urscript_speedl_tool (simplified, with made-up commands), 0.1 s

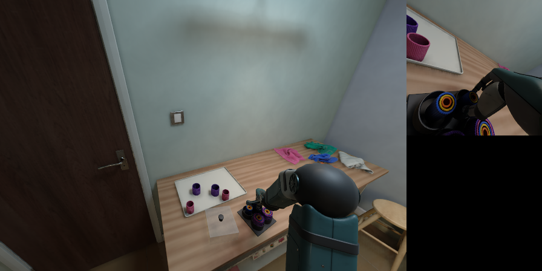R 310 691 525, 4 99 11, 28 -12 95, 22, tips 15 22 124, 15 73 125, 7 45 63. Base. Camera 1530, 0 44 90, 100 0 0

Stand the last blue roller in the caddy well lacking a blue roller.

speedl(in_tool([0.000, 0.000, 0.000, 0.00, 0.00, 0.00]), a=5)
rq_move(180)
set_thumb([0.000, 0.000, 0.000])
set_index([0.000, 0.000, 0.000])
set_middle([0.000, 0.000, 0.010])
set_base([0.000, 0.000, 0.00])
